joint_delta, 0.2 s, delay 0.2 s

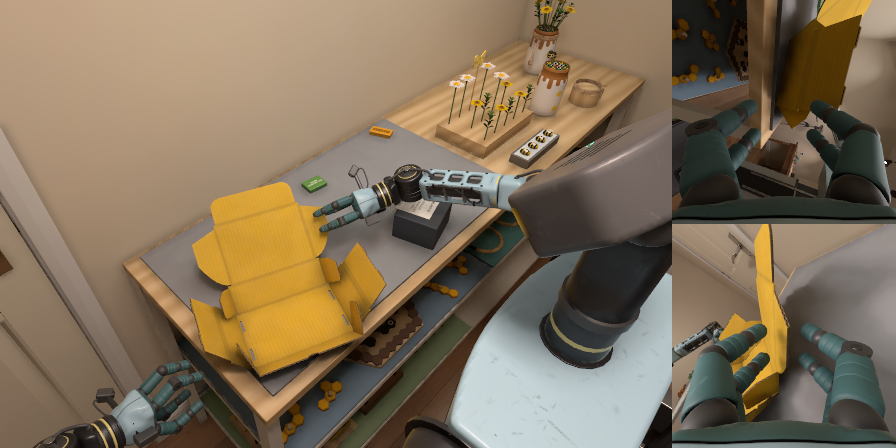R joints 51 51 -66 69 -27 44 -137, 618 -190 103, 46 85 -28, 49 -50 -72, 34, tips 19 -25 131, 19 25 131, -19 25 131, -19 -25 131. L joints 56 53 -80 55 -21 79 -109, 512 246 60, 4 -95 -30, 10 -30 95, 54, tips 19 35 131, 19 -35 131, -19 -35 131, -19 35 131. Torso joints 677. Base. Camera 40 360 846, 51 -52 -69, -72 -70 0

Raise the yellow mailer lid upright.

R512405511419499527476484t500509500i500491500m500492500r500510500 L500500500501500500500501i500500500m500499500r500501500
